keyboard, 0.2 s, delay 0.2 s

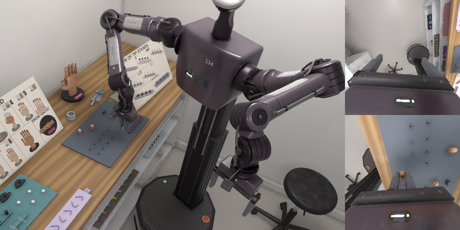R -68 1138 1143, 0 100 0, -88 0 47, 17. L 277 740 510, 0 100 0, -72 0 70, 110. Base. Camera 2064, 10 66 74, 99 -15 0

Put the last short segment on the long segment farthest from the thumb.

R> a41 r23 w31 x17 L> w1
